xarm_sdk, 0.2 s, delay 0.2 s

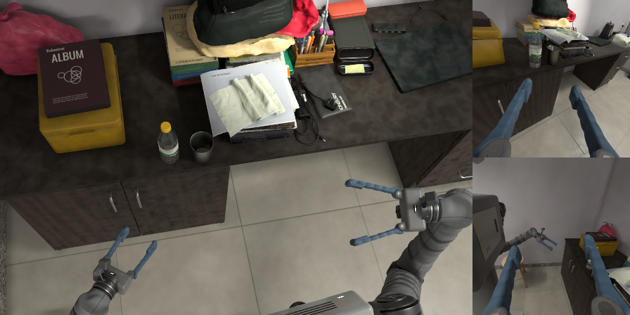R 300 -227 1227, 20 98 -7, 96 -18 23, 124. L 445 295 905, 74 -59 -31, -63 -78 -2, 77. Camera -16 195 2355, 41 -15 -90, -23 -97 5
right.set_servo_cartesian([300.1, -227.3, 1227.2, 106.2, -75.9, 152.9])
right.set_gripper_position(850)
left.set_servo_cartesian([445.3, 295.3, 904.6, -176.5, -72.2, -42.2])
left.set_gripper_position(527)

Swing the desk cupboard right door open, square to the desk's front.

right.set_servo_cartesian([300.1, -227.3, 1227.2, 106.1, -75.9, 152.9])
left.set_servo_cartesian([509.5, 302.1, 799.7, -179.8, -66.1, -27.8])
left.set_gripper_position(459)
